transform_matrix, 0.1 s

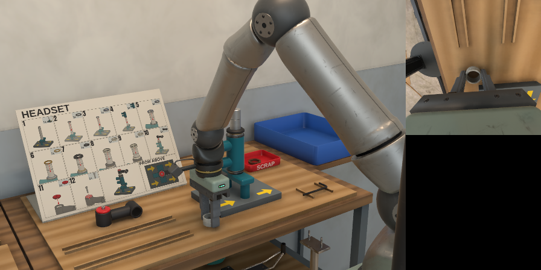R 504 111 28, -1 0 -100, 100 0 -1, 35. Camera -395 664 581, 82 -49 -30, -52 -85 -3
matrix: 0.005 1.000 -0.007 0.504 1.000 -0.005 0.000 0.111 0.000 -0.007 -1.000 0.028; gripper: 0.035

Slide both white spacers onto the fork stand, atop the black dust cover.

matrix: 0.005 1.000 -0.005 0.504 1.000 -0.005 0.001 0.111 0.001 -0.005 -1.000 0.060; gripper: 0.025
